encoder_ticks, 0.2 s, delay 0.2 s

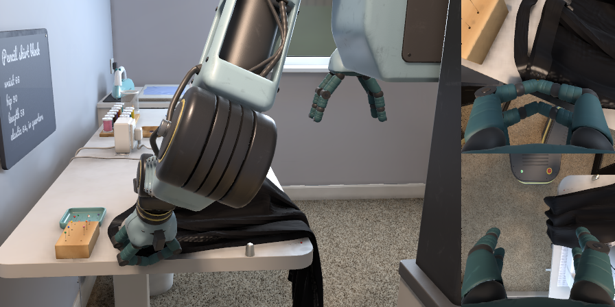R joints 70 13 -78 96 71 -99 -10, 410 22 241, 0 0 -100, 0 100 0, 112, tips 19 -66 131, 19 66 131, -19 66 131, -19 -66 131. L joints -45 14 19 112 -164 43 -75, 280 426 1, 46 19 -86, 38 -92 0, 0, tips 19 4 110, 19 -6 111, -19 -5 110, -19 5 110. Torso joints 767. Camera -519 335 425, 96 -8 -27, -8 -100 1
2844,2196,1155,3142,2858,927,1930,112,19,-66,131,19,66,131,-19,66,131,-19,-66,131,1537,2213,2262,3326,187,2534,1196,0,19,4,110,19,-6,111,-19,-5,110,-19,5,110,767

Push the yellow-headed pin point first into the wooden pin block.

2844,2196,1155,3141,2858,927,1930,112,19,-66,131,19,66,131,-19,66,131,-19,-66,131,1544,2235,2265,3341,210,2598,1200,0,19,-10,98,19,14,92,-19,14,92,-19,-13,92,767
